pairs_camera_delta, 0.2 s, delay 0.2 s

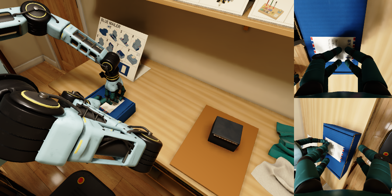R -199 61 795, 31 20 93, -30 95 -10, 73, tips 18 -44 131, 19 44 131, -19 44 132, -19 -44 131. L -160 0 896, -2 69 73, 62 -56 55, 5, tips 19 11 132, 19 -10 131, -19 -11 131, -19 12 132. Base. Camera 743, 2 -69 -72

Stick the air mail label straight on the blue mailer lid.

R: position x=+7 y=+2 z=-5 rotation rx=+1.0 ry=+0.3 rz=+0.1 grip=+1 thumb thumb_x=+0 thumb_y=+0 thumb_z=+0 index index_x=+0 index_y=+1 index_z=+0 middle middle_x=+0 middle_y=+1 middle_z=+0 ring ring_x=+0 ring_y=-1 ring_z=+0 | L: position x=-3 y=+2 z=-1 rotation rx=-0.2 ry=-0.1 rz=+0.1 grip=-1 thumb thumb_x=+0 thumb_y=-1 thumb_z=+0 index index_x=+0 index_y=+1 index_z=+0 middle middle_x=+0 middle_y=-1 middle_z=+0 ring ring_x=+0 ring_y=-2 ring_z=-1 | base forward=+0 left=+0 turn_left=+0.0
